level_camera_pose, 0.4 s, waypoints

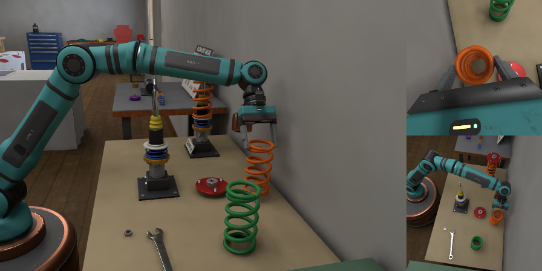R 187 346 915, 11 85 -51, -97 -1 -23, 85. Camera 529, 1 33 94, 100 -3 0
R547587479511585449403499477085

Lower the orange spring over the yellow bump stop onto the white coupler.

R524551483512585448403500477077
